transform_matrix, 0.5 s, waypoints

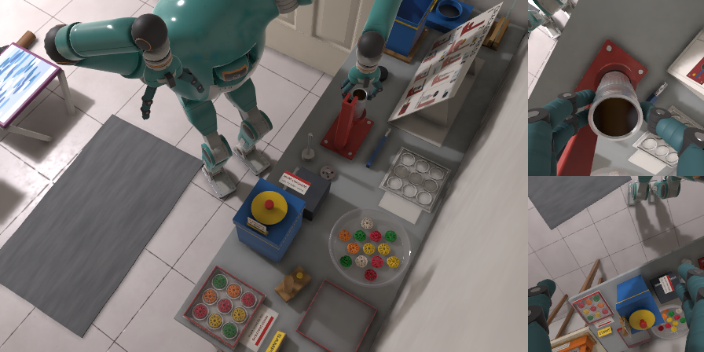R 336 -283 448, 0 0 -100, 0 100 0, 126, tips 0 -75 146, 12 74 147, -12 74 147. L 473 244 180, 1 0 -100, 55 83 1, 45, tips 0 32 146, 12 -30 147, -12 -30 147. Base. Camera 1050 -473 1440, -37 23 -90, 57 82 -2
right matrix: -1.000 0.001 0.001 0.336 0.001 1.000 0.000 -0.283 -0.001 0.000 -1.000 0.448; gripper: 0.126; thumb: 0.000 -0.075 0.146; index: 0.012 0.074 0.147; middle: -0.012 0.074 0.147
left matrix: -0.835 0.551 0.008 0.473 0.551 0.835 0.004 0.244 -0.004 0.008 -1.000 0.180; gripper: 0.045; thumb: 0.000 0.032 0.146; index: 0.012 -0.030 0.147; middle: -0.012 -0.030 0.147
base: 0.000 0.000 0.000

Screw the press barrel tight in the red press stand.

left matrix: 0.173 0.985 0.003 0.474 0.985 -0.173 -0.001 0.243 -0.001 0.003 -1.000 0.179; gripper: 0.027; thumb: 0.000 0.015 0.141; index: 0.012 -0.019 0.144; middle: -0.012 -0.019 0.144
